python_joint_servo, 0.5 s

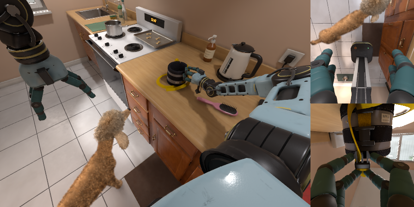R joints -20 90 -22 83 -79 -35 89, 525 -616 312, 97 -20 -13, 21 98 4, 28, tips 18 -23 131, 19 22 130, -19 10 131, -19 -9 131. L joints 113 10 -93 74 -69 98 -25, 472 -1 494, 0 0 -100, 0 -100 0, 112, tips 19 66 131, 19 -66 131, -19 -66 131, -19 66 131. Torso joints 795. Camera 111 -43 767, 53 -41 -74, -61 -79 0
right.servo_j([-0.353, 1.576, -0.387, 1.453, -1.377, -0.605, 1.555])
right.gripper.move(0.028)
right.move_thumb(0.018, -0.023, 0.131)
right.move_index(0.019, 0.022, 0.130)
right.move_middle(-0.019, 0.010, 0.131)
right.move_ring(-0.019, -0.009, 0.131)
left.servo_j([1.975, 0.175, -1.615, 1.297, -1.196, 1.703, -0.431])
left.gripper.move(0.112)
left.move_thumb(0.019, 0.066, 0.131)
left.move_index(0.019, -0.066, 0.131)
left.move_middle(-0.019, -0.066, 0.131)
left.move_ring(-0.019, 0.066, 0.131)
torso.move(0.795)

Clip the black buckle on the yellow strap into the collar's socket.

right.servo_j([-0.351, 1.584, -0.390, 1.516, -1.167, -0.628, 1.368])
right.gripper.move(0.013)
right.move_thumb(0.019, -0.015, 0.130)
right.move_index(0.019, 0.014, 0.131)
right.move_middle(-0.019, 0.007, 0.130)
right.move_ring(-0.019, -0.003, 0.129)
